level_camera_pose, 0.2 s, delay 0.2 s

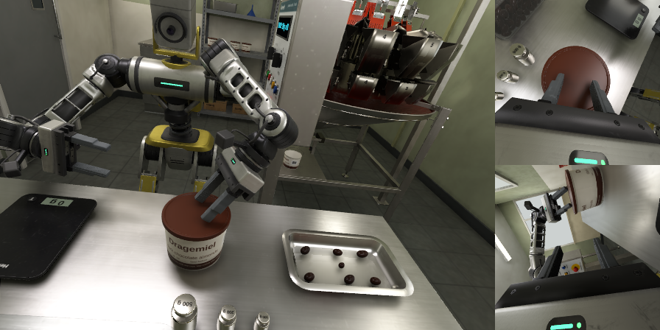R -279 323 502, 99 14 -5, -14 99 0, 59. L -35 334 401, -58 79 -23, -36 0 93, 50. Camera 1355, 7 50 87, 99 -15 0
R430581375599514495486599500059 L491584350442579477464500593050

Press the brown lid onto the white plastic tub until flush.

R429581376599514496486599500059 L482585347443579478463500593050
